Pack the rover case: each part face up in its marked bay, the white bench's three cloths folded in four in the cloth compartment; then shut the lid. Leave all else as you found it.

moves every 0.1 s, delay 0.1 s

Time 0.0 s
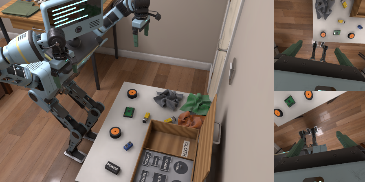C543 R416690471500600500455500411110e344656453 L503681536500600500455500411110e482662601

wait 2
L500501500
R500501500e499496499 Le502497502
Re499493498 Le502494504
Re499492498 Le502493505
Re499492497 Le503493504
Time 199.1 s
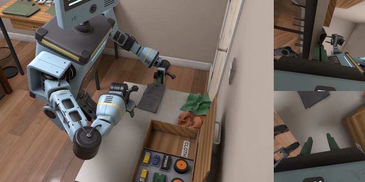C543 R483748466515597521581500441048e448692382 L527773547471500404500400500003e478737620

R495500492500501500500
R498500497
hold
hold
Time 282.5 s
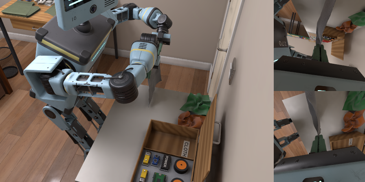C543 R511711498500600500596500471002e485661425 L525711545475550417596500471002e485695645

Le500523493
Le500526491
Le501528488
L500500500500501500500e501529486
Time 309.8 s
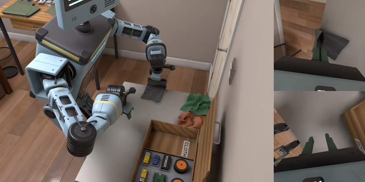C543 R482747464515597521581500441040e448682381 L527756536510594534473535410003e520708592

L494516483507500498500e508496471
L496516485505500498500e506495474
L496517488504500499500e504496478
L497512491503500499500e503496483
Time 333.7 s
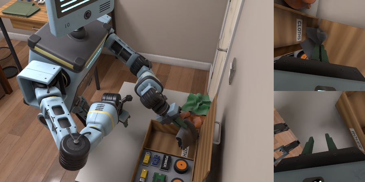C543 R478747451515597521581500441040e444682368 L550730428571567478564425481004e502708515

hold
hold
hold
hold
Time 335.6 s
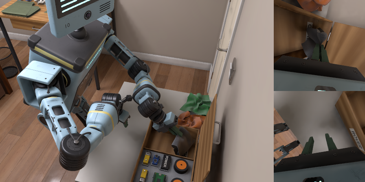C543 R478747451515597521581500441040e444682368 L546747429569570480567428480004e499716517

L488517504501500505500
L486516504502500507500
L485516504503500508500
L485516504503500509500
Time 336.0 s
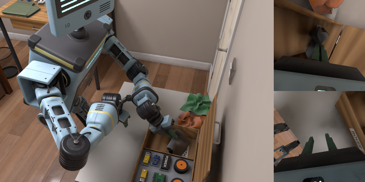C543 R478747451515597521581500441040e444682368 L540754431562576482573436478004e496720517

L485516504503500510500
L486515504503500511500e498501499
L488514503503500512500
L490514503503500512500
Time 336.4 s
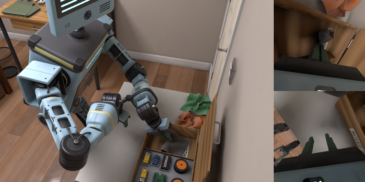C543 R478747451515597521581500441040e444682368 L534761433549586486583449475004e495721517

L490514503503500513500
L492512502504500512500
L494510501504500511500
L496507501502500508500
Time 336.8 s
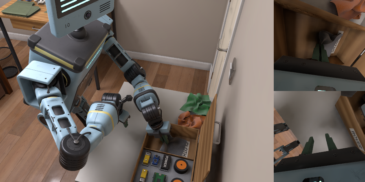C543 R478747451515597521581500441040e444682368 L531766434532594491590466473004e493719513

L499505501501500505500
hold
L500500500500500501500
hold
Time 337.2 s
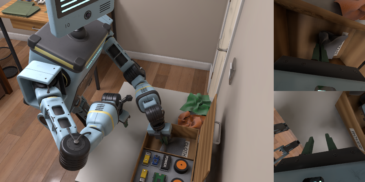C543 R478747451515597521581500441040e444682368 L530768434528596492592471473004e493719512

hold
hold
Le504495501
Le508492502
L500500500500500500514e508492502
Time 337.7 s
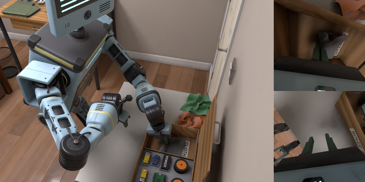C543 R478747451515597521581500441040e444681368 L530768434528596492592471473004e495717513

L500500500500500501500e506494501
L499499500500500502500
L498499500501500504500
L497499500502501506500
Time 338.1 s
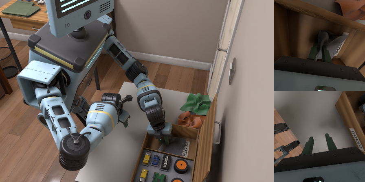C543 R478747451515597521581500441040e444682368 L530768434525597493593474473018e496715513

L497499500502501505500
Le504493500
Le508492503
L499499501500500501503
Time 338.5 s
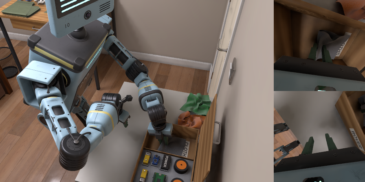C543 R478747451515597521581500441040e444682368 L529767434521598494593478471018e498712512

L494499502501500506500e502494498
L490499503503500509500
L488498503503500510500
L487497504503500509500
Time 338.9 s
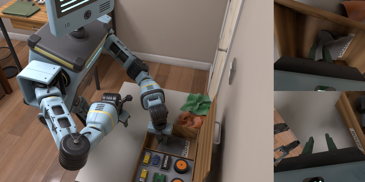C543 R478747451515597521581500441040e444682368 L525767435510599497595490471021e497710511

L489492504502500507500
L492487504501501505509
L497482504501503503500
L501477504501504500500
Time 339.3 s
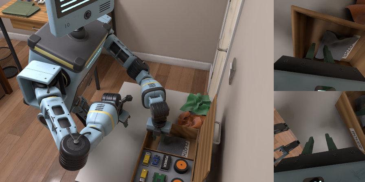C543 R478747451515597521581500441040e444682368 L522761437502600500595498469030e499708511

L504472504500506498500
L506470505499508496500
L508470505499508496500
L509471506500508496510e512486508
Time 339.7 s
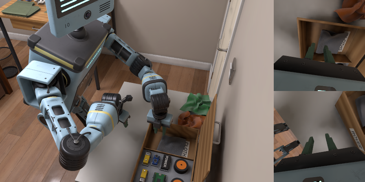C543 R478747451515597521581500441040e444682368 L525748439507600498591493459030e503705514

L509472507500510495500
L510474509500510495500
L510477510500509495500
L509480509500509496500
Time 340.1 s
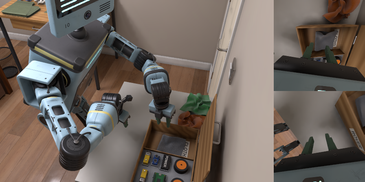C543 R478747451515597521581500441040e444682368 L529737443514599496583486446040e508700519

L506485506500507497500
L504492503500503498500
L502497501500501499500
hold
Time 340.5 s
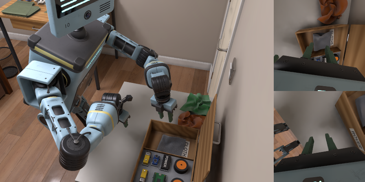C543 R478747451515597521581500441040e444682368 L531733445517598495579484441040e510698521

hold
L501500501500503500504
L503501502501506501500
L505504504502510501500
L506506506502514501500
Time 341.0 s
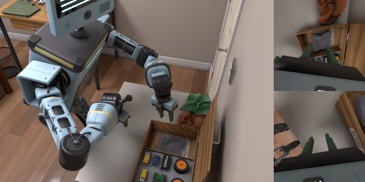C543 R478747451515597521581500441040e444682368 L532733445516599495575485436044e511698522

L507507508502516502500
L508506508502517502500
L508506507502517502500e505497508
L508506507502517502500e505496507
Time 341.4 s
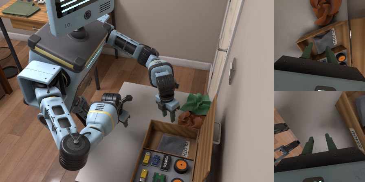C543 R478747451515597521581500441040e444682368 L535735448512599495560488421044e512698524

L508507507502517502500
L508507508502517502500
L508507508502517502500
L508506508502518502500
